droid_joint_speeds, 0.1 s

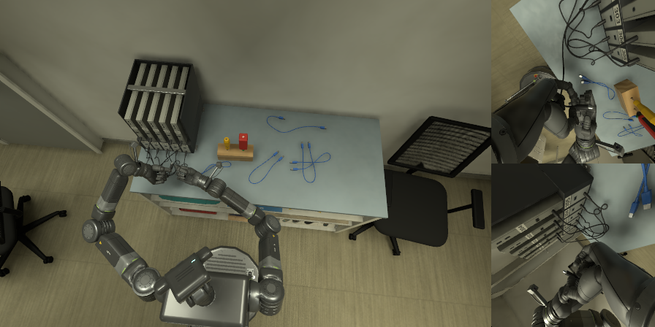R joints 62 1 -56 85 59 -29 151, 545 240 218, 13 86 49, 41 40 -82, 12, tips 18 28 106, 17 66 108, 6 43 74, -10 41 66, -21 39 60. L joints 78 57 -44 94 103 -97 138, 520 243 210, 18 -92 -36, 7 -35 93, 0, tips 17 -40 105, 25 -53 107, 6 -45 63, -11 -43 56, -22 -42 51. Torso joints 195. Base. Camera 157 -118 1354, 35 3 -93, 9 -100 1

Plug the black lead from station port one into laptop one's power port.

[0.00, 0.00, 0.00, 0.01, -0.01, -0.01, 0.01, 0.88, 0.000, 0.000, 0.000, 0.000, 0.000, 0.000, 0.000, 0.000, 0.000, 0.000, 0.000, 0.000, 0.000, 0.000, 0.000, 0.07, -0.16, -0.08, -0.08, -0.06, -0.10, -0.02, 1.00, 0.000, 0.000, 0.000, 0.000, 0.000, 0.000, 0.000, 0.000, 0.000, 0.000, 0.000, 0.000, 0.000, 0.000, 0.000, 0.000, 0.000, 0.000, 0.00]
